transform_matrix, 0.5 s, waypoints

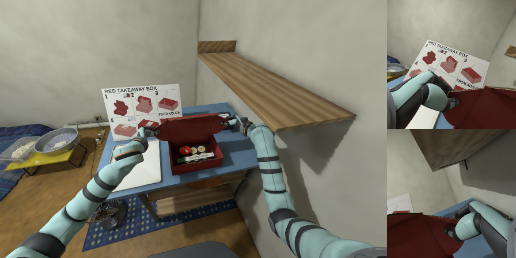R 596 -256 984, 48 77 -43, 85 -53 1, 0, tips 11 35 103, 17 44 105, 4 47 105. L 583 55 986, 54 -73 -42, -80 -60 0, 0, tips 11 -34 104, 16 -43 105, 5 -45 106. Base. Head -11 36. Camera 139 -17 1387, 72 -15 -68, -19 -98 2
right matrix: 0.222 0.847 0.482 0.596 0.364 -0.531 0.765 -0.256 0.905 0.005 -0.426 0.984; gripper: 0.000; thumb: 0.011 0.035 0.103; index: 0.017 0.044 0.105; middle: 0.004 0.047 0.105
left matrix: 0.253 -0.802 0.541 0.583 -0.340 -0.597 -0.726 0.055 0.906 0.000 -0.423 0.986; gripper: 0.000; thumb: 0.011 -0.034 0.104; index: 0.016 -0.043 0.105; middle: 0.005 -0.045 0.106
base: 0.000 0.000 0.000
head: -0.188 0.630

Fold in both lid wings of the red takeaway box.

right matrix: 0.253 0.791 0.556 0.586 0.328 -0.611 0.720 -0.244 0.910 0.000 -0.414 0.982; thumb: 0.015 0.053 0.095; index: 0.017 0.029 0.097; middle: 0.004 0.036 0.100
left matrix: 0.282 -0.747 0.603 0.575 -0.315 -0.665 -0.677 0.044 0.906 0.001 -0.423 0.984; thumb: 0.017 -0.056 0.094; index: 0.016 -0.029 0.098; middle: 0.004 -0.035 0.101
head: -0.182 0.635
